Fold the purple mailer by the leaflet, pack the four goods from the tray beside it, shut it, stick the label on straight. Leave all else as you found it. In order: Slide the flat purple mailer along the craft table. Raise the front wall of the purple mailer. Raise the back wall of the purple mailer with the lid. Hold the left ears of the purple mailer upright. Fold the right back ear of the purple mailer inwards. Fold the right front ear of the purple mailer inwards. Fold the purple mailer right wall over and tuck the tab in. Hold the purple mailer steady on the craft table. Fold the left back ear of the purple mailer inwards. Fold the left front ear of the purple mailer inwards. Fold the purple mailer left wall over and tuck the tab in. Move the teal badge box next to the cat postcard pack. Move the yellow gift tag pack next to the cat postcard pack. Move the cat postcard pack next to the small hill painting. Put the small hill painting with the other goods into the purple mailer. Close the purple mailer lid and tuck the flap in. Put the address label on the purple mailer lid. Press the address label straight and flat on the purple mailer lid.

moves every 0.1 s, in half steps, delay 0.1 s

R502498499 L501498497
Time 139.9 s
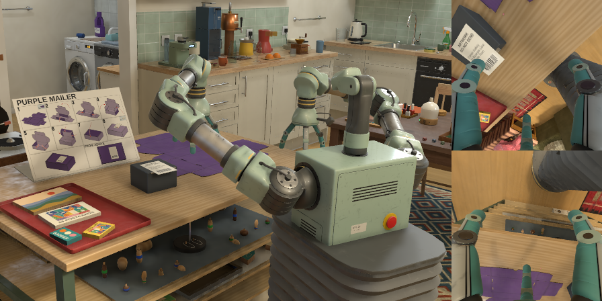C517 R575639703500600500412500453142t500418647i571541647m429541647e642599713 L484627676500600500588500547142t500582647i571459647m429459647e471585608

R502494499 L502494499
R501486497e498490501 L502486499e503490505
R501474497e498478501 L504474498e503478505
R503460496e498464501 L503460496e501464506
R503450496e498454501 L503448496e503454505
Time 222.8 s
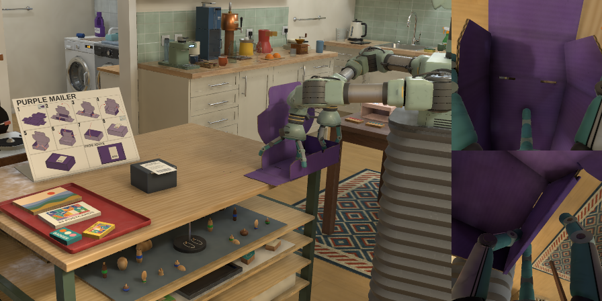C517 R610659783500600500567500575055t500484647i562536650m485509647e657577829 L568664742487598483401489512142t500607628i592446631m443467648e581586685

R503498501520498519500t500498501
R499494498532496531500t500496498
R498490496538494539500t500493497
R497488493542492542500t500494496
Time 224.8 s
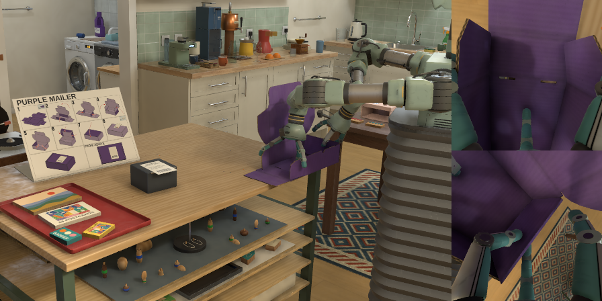C517 R608656783462586533548487587061t500483643i571541647m486508646e648569820 L568664742487598483401489512142t500607628i592446631m443467648e581586685

R496506497512470488500
R496506497514468487500
R496506497512470488500
R498512496509478491500e489494485
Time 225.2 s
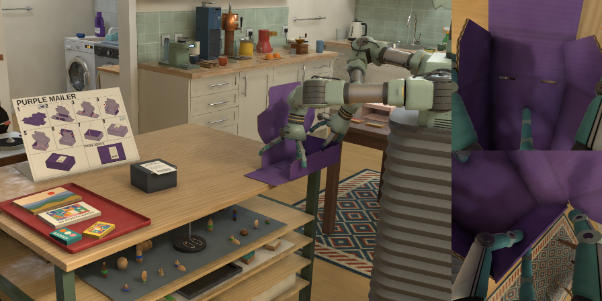C517 R608657782463587533532478592059t500485642i571541647m487508646e646567818 L568664742487598483401489512142t500607628i592446631m443467648e581586685

R498518496e490506489
R499522498e493516494
R497522499e495518498
R497516499e495512498
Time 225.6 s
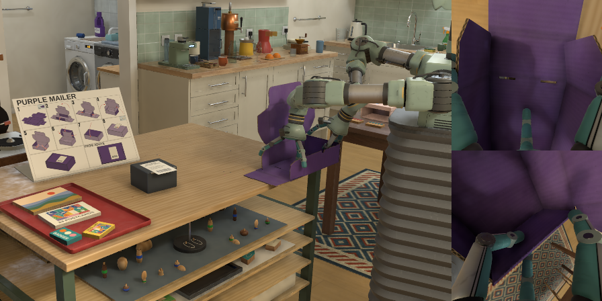C517 R608659782463587533522473594057t500487641i571541647m488508646e645566816 L568664742487598483401489512142t500607628i592446631m443467648e581586685

hold
R499506498i498500501m496501502
Ri496500501m493501502
Ri494499502m491501503
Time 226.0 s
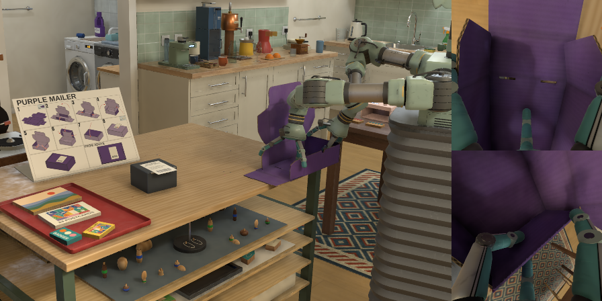C517 R607661782462586533522473594059t500487641i573541646m487509646e644567816 L568664742487598483401489512142t500607628i592446631m443467648e581586685

Ri493498503
Ri492497504m501500500
Ri492496504m504499499
R501504502
